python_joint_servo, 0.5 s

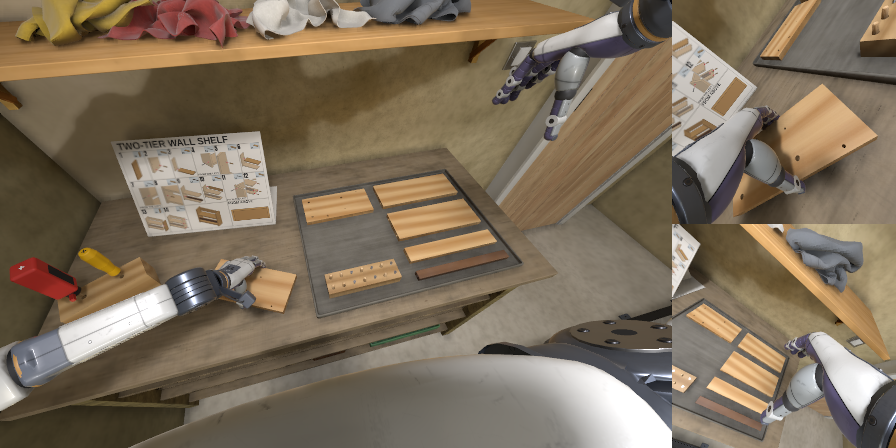R joints 28 108 -1 117 102 -72 27, 424 -413 462, 0 0 -100, 100 0 0, 96, tips 15 -12 123, 21 106 124, 4 106 125, -13 107 122, -28 104 102. L joints 44 53 -81 117 26 -51 50, 447 147 21, -3 1 -100, -88 47 3, 96, tips 15 5 125, 21 -114 117, 4 -114 122, -12 -114 117, -28 -108 100. Torso joints 797. Base. Head -14 52. Camera 122 -18 662, 60 -15 -79, -24 -97 0
right.servo_j([0.483, 1.890, -0.022, 2.044, 1.775, -1.261, 0.465])
right.gripper.move(0.096)
right.move_thumb(0.015, -0.012, 0.123)
right.move_index(0.021, 0.106, 0.124)
right.move_middle(0.004, 0.106, 0.125)
right.move_ring(-0.013, 0.107, 0.122)
right.move_little(-0.028, 0.104, 0.102)
left.servo_j([0.762, 0.920, -1.412, 2.034, 0.445, -0.895, 0.871])
left.gripper.move(0.096)
left.move_thumb(0.015, 0.005, 0.125)
left.move_index(0.021, -0.114, 0.117)
left.move_middle(0.004, -0.114, 0.122)
left.move_ring(-0.012, -0.114, 0.117)
left.move_little(-0.028, -0.108, 0.100)
torso.move(0.797)
base.move(0.000, 0.000, 0.000)
head.move(-0.243, 0.908)

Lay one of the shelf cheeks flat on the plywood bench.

right.servo_j([0.470, 1.892, -0.014, 2.042, 1.774, -1.259, 0.466])
left.servo_j([0.740, 0.905, -1.416, 2.003, 0.414, -0.880, 0.874])
left.gripper.move(0.089)
left.move_thumb(0.014, -0.055, 0.118)
left.move_index(0.020, -0.089, 0.122)
left.move_middle(0.005, -0.082, 0.125)
left.move_ring(-0.012, -0.104, 0.121)
head.move(-0.241, 0.908)
